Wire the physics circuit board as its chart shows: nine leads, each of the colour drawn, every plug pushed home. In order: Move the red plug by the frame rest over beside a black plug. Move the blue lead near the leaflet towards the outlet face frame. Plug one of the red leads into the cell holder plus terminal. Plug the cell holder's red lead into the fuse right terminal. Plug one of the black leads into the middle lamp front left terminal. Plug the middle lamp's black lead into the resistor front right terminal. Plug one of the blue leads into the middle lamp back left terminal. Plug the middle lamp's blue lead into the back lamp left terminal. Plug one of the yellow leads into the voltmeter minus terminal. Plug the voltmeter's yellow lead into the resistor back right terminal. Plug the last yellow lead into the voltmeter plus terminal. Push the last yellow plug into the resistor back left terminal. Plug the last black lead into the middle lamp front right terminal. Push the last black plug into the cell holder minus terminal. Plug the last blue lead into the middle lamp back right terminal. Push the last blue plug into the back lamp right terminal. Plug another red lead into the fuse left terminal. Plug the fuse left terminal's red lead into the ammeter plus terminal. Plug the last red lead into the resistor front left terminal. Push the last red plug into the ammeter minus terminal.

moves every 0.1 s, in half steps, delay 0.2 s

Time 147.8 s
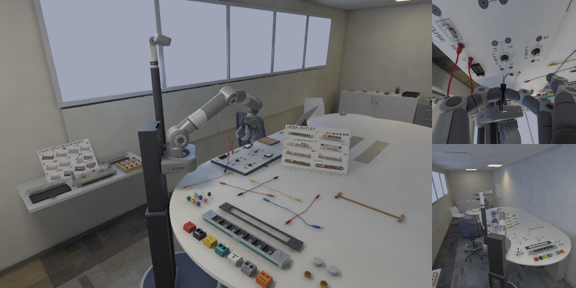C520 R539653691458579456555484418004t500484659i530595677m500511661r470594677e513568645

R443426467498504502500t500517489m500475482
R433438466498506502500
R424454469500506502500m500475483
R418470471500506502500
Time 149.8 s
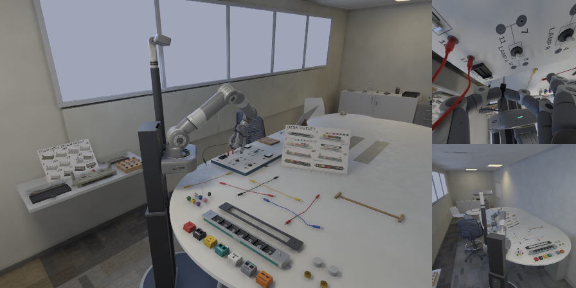C520 R526670689450578462542484411003t500484660i530595677m500510661r470594677e515568642

R544528520
R535522515
R523514510
R514510505t500515490i500498500m500479487r500499500
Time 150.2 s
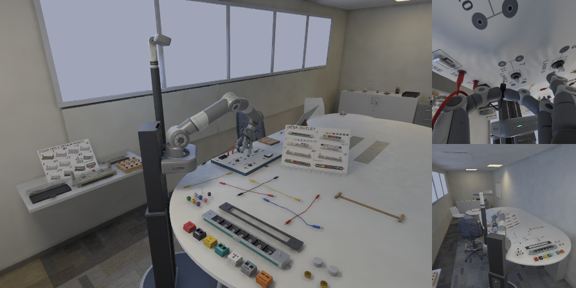C520 R538678695450578463542484411003t500483660i530595677m500510661r470594677e519581649

Rt500512493i500497501m500484491r500496501
Rt500510494m500487493r500498501
Ri500499500
Ri500501499r500502499
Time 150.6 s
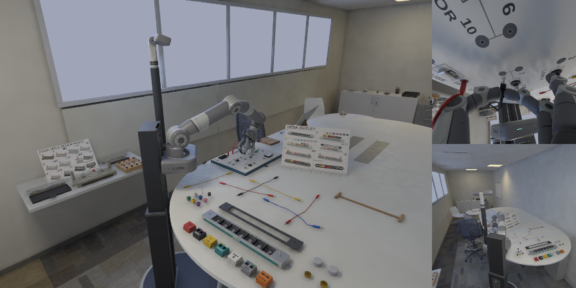C520 R541681696451579463542484411003t500483660i530593677m500510661r470593677e520585651

hold
hold
R500494500
R500486500
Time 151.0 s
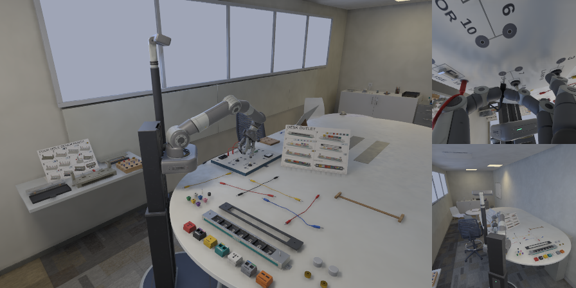C520 R541681696451579463542484411003t500483660i530593677m500510661r470593677e520585651

R498474500
R494464499
R488452499
R486442499
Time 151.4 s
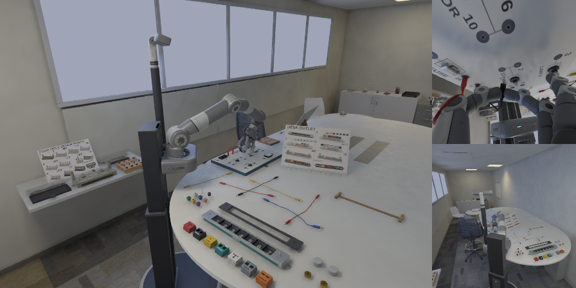C520 R541677696451579463542484411003t500483660i530593676m500510661r470594676e519583651

R484430499500498500500t500511493i500501500m500486492r500501500e485462489
R478420498500496502500t500513492m500483490
R474410498500494502500t500514491m500481488
R466404495498492500500t500515490m500479486
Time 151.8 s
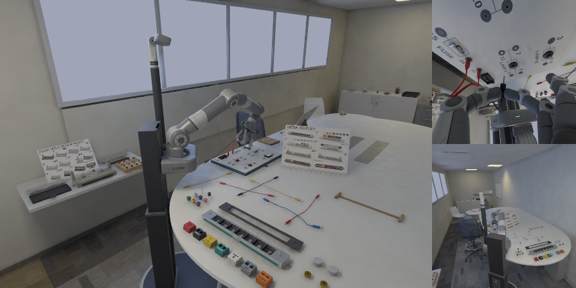C520 R538663696452579463543484411003t500483660i530594676m500510661r470594676e516574649

R461406488498492500500t500517489m500477485
R456412480500492502500t500518488m500475483
R451424469500490502500e459442468
R447436463498488502500
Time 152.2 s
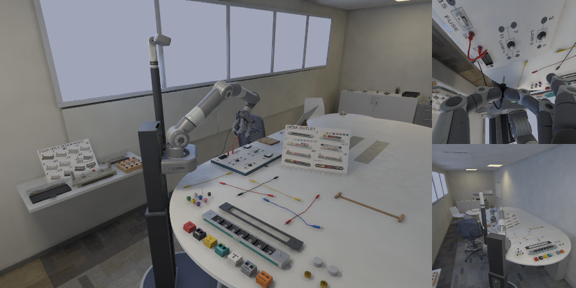C520 R530642694454580460547484413003t500483660i530594676m500510661r470595676e507561646

R442450455498488502500
R439464446498490502500
R439478438498490502500
R441488437500490502500
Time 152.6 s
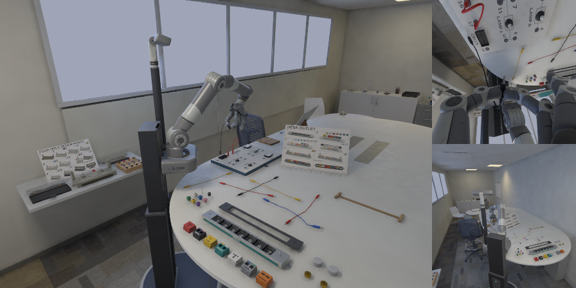C520 R518629685458579456555484418003t500483661i530594676m500509661r470595676e496547638

R445500437500492502500
R449508439498492502500
R457512444498494502500
R464512451498496500500
